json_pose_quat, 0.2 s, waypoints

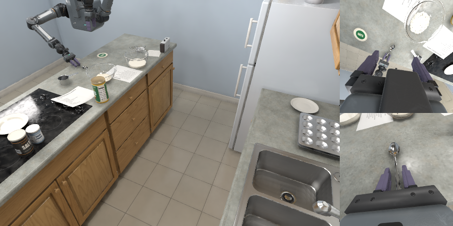R 423 187 1003, 5 83 -55, 100 -6 0, 32. L 381 419 1372, 6 -3 -100, 95 31 5, 94. Base. Camera 1829 1801 2036, -70 -33 -63, -43 90 0
{"right": {"position": [0.423, 0.187, 1.003], "rotation": [0.324, -0.640, -0.605, -0.345], "gripper": 0.032}, "left": {"position": [0.381, 0.419, 1.372], "rotation": [0.033, 0.586, 0.810, 0.005], "gripper": 0.094}, "base": [0.000, 0.000, 0.000]}

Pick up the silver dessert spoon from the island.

{"right": {"rotation": [0.323, -0.640, -0.605, -0.345], "gripper": 0.000}, "left": {"position": [0.381, 0.418, 1.372]}}
